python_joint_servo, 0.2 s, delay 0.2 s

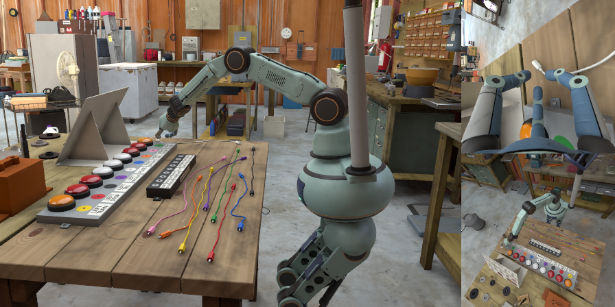R joints 22 53 70 -78 20 -80, 681 -381 51, 48 -59 -64, -41 50 -77, 28, tips 0 -22 146, 19 11 147, -19 11 147. Torso joints 266. Base. Camera 178 1380 464, 10 -96 -27, -99 -10 1
arm.servo_j([0.376, 0.927, 1.217, -1.369, 0.357, -1.395])
arm.gripper.move(0.028)
arm.move_thumb(0.000, -0.022, 0.146)
arm.move_index(0.019, 0.011, 0.147)
arm.move_middle(-0.019, 0.011, 0.147)
torso.move(0.266)
base.move(0.000, 0.000, 0.000)

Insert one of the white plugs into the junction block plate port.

arm.servo_j([0.392, 0.981, 1.120, -1.259, 0.347, -1.526])
arm.move_middle(-0.020, 0.011, 0.147)
